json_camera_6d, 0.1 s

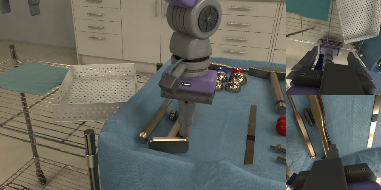R 86 67 577, 1 90 44, 94 14 -31, 0. L -338 -236 788, 1 90 44, 93 16 -34, 94. Camera 1239, -1 -90 -44
{"right": {"position": [0.086, 0.067, 0.577], "rotation": [0.340, -0.419, 0.842, 0.940, 0.144, -0.308], "gripper": 0.000}, "left": {"position": [-0.338, -0.236, 0.788], "rotation": [0.378, -0.408, 0.831, 0.926, 0.156, -0.345], "gripper": 0.094}}

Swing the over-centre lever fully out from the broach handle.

{"right": {"position": [0.087, 0.080, 0.584], "rotation": [0.341, -0.415, 0.843, 0.940, 0.141, -0.310], "gripper": 0.000}, "left": {"position": [-0.339, -0.236, 0.788], "rotation": [0.378, -0.408, 0.831, 0.926, 0.156, -0.345], "gripper": 0.094}}
